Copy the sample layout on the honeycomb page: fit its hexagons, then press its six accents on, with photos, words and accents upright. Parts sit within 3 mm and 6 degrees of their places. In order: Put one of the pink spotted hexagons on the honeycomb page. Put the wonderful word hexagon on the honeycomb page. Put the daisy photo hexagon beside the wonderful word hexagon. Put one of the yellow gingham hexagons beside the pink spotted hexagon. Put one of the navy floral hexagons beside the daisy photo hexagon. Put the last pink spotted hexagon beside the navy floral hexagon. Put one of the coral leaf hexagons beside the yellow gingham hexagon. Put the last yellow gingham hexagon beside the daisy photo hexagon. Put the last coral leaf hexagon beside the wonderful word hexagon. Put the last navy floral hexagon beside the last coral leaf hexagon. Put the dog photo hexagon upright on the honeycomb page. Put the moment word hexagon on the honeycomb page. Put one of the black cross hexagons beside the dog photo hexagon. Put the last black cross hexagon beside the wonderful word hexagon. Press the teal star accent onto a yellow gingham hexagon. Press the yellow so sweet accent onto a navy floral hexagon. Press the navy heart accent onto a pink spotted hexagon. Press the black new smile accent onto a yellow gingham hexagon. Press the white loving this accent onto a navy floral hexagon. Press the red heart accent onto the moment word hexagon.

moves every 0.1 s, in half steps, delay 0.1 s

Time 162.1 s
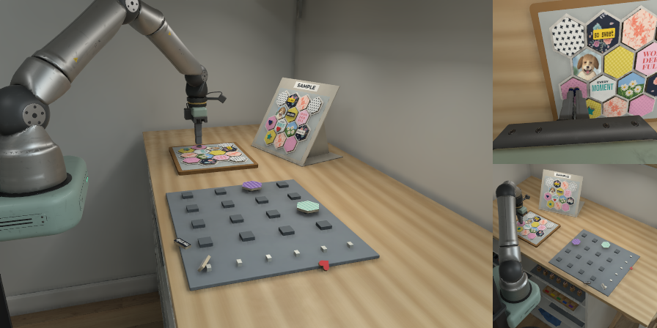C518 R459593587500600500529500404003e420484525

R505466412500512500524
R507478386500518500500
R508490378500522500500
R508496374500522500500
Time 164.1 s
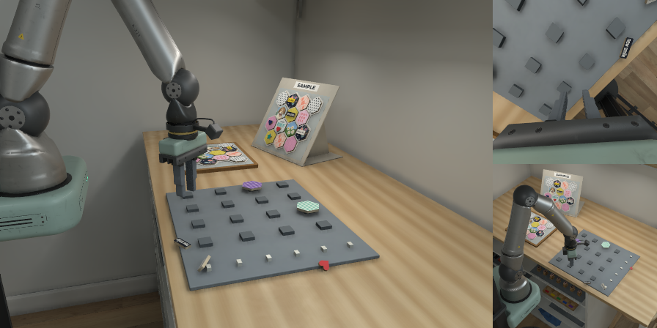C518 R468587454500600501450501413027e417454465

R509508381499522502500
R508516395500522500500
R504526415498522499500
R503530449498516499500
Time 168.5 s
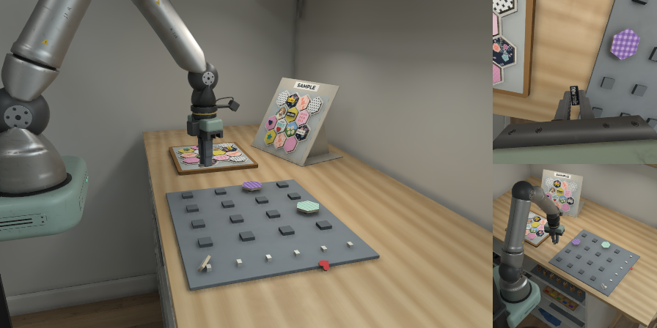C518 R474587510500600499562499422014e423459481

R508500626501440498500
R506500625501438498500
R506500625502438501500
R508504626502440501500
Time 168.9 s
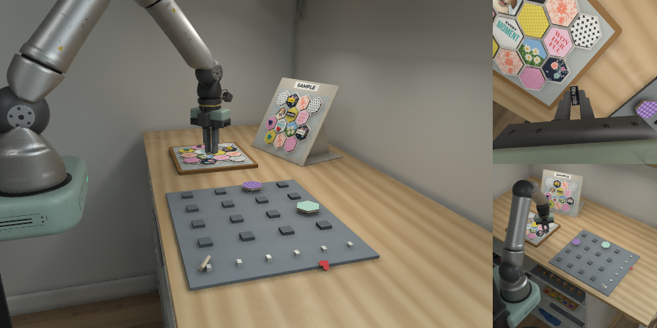C518 R475587538500600499591500459014e429466492

R507508621500440500500
R505516605501440498500
R503526583503442499500
R501530550502456501500
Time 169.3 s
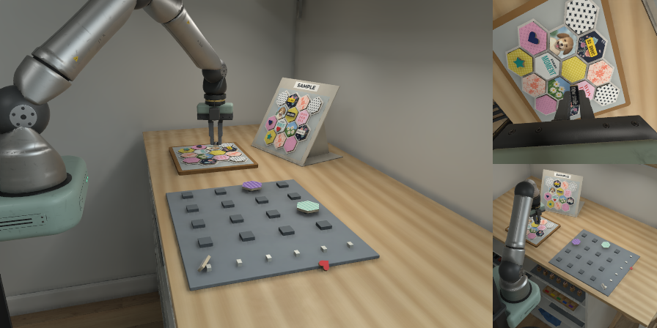C518 R477590567500600500599500511014e437480505

R502530522500474500500
R502518505501488498500
hold
hold
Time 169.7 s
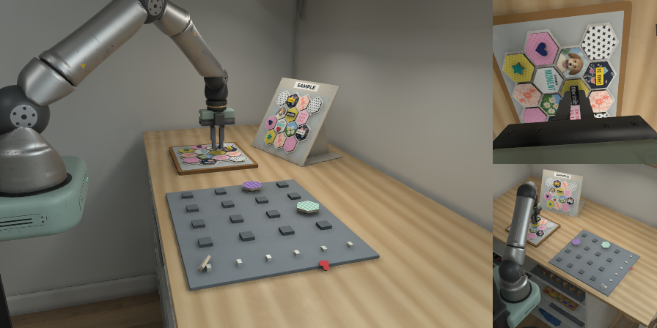C518 R477595572500600500596500529014e440484508

hold
R500506500
R498512499
R498514499
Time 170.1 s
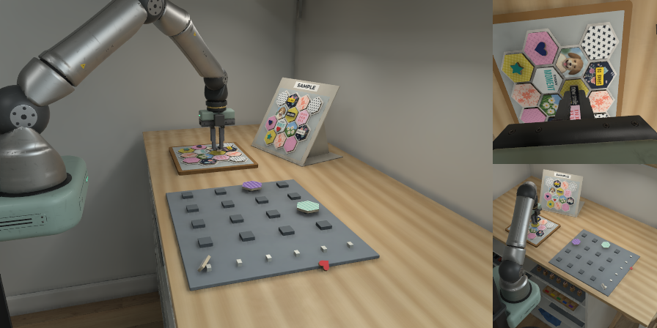C518 R477595571500600500596500529014e440484508

R500510500
R500506500
R500504500
hold
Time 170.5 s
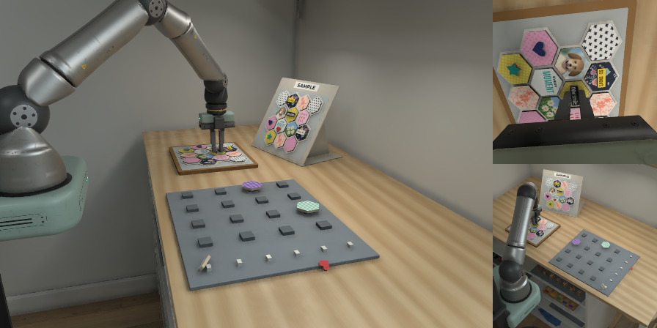C518 R477597571500600500596500529014e440485508

hold
R500500500
hold
R500500500500500500510
R500500500500500500507
hold
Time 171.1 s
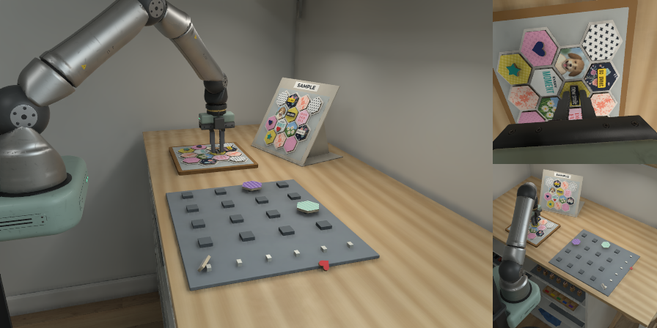C518 R477598571500600500596500529024e440485508

hold
hold
R500494500
R500488500
R500490500
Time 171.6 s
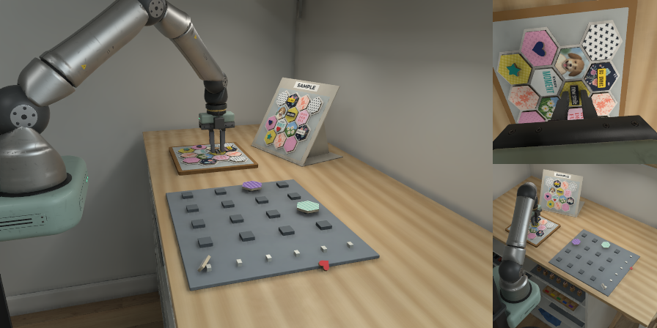C518 R477597571500600500596500529021e440484508

hold
hold
R500500500500500500485
hold
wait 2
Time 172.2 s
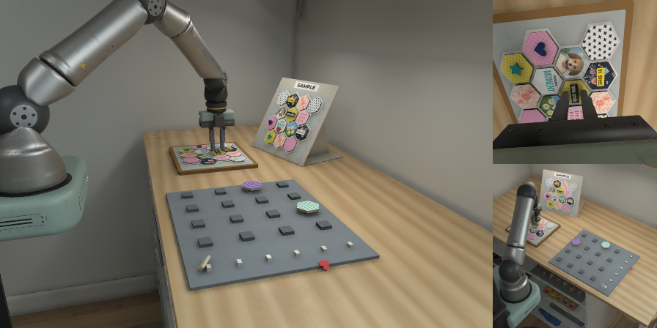C518 R477596571500600500596500529021e440484508

hold
hold
R500502500
R500506500
R500508500
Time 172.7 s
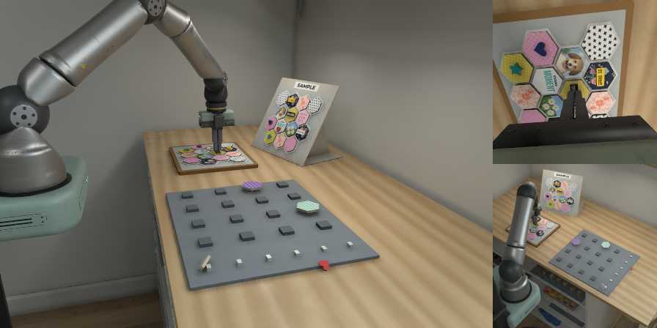C518 R477596571500600500596500529002e440485508

R500506500
R500504500
R500506500
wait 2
R500500500
R500492500
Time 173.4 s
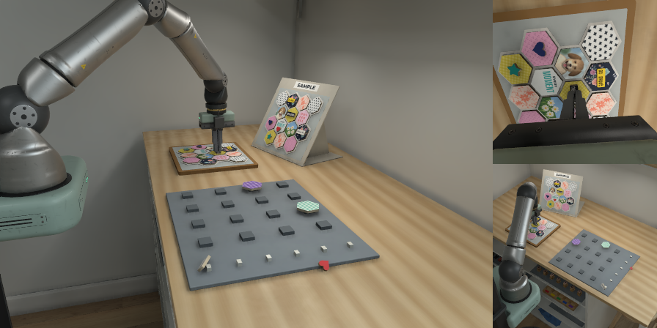C518 R477597572500600500596500529002e440485508

R500478496
R501464487500502500500
R500462457501512498500
R501464423500522496540
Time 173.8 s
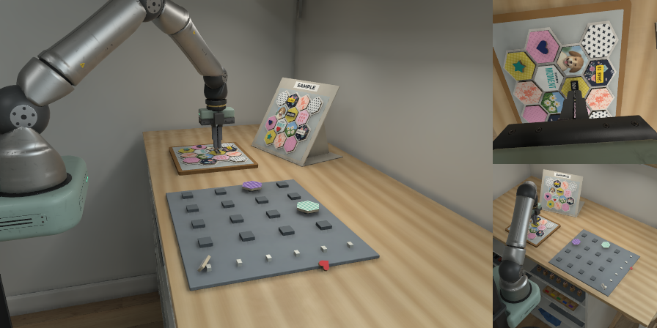C518 R477592570500600500596500528002e439482506

R501476397500532496540
R503490385500538496540
R502496382500542494540
R500498382499542493540
